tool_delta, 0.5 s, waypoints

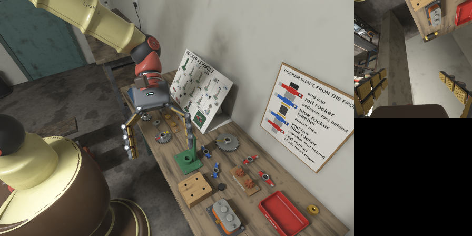R -66 388 268, 13 62 -78, 99 -12 7, 132. Base. Camera 750, -5 70 71, 100 7 0

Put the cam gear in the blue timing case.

R502507506501500499500 B575407501
